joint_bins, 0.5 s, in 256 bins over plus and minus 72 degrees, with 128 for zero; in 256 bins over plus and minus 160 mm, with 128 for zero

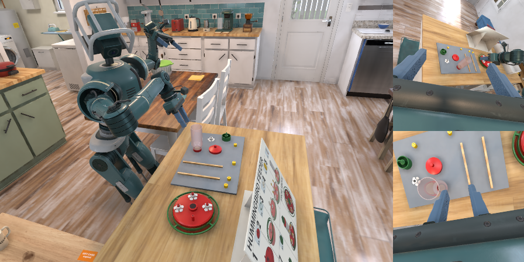R joints 105 54 -88 134 -100 95 89, 397 -193 214, 43 -9 -90, -18 -98 1, 36. L joints 26 77 44 137 -64 79 43, 293 244 439, 71 -59 -39, -49 -80 34, 110. Torso joints 406. Base. Camera 542 -1076 718, -9 84 -53, 100 8 -4

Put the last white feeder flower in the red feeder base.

127 84 125 103 125 129 145 83 128 128 128 128 128 128 128 255 127 128 128 128
